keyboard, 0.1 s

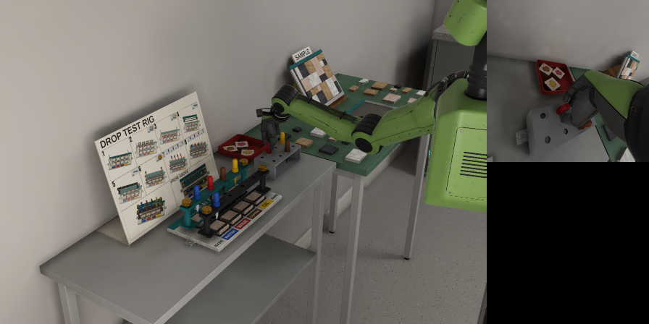R 83 892 1796, 0 100 0, -25 0 97, 23, tips 14 28 124, 23 66 125, 6 66 125, -10 40 66. Base. Camera 972, 0 47 88, 100 0 0

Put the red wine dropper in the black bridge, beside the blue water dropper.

> s1
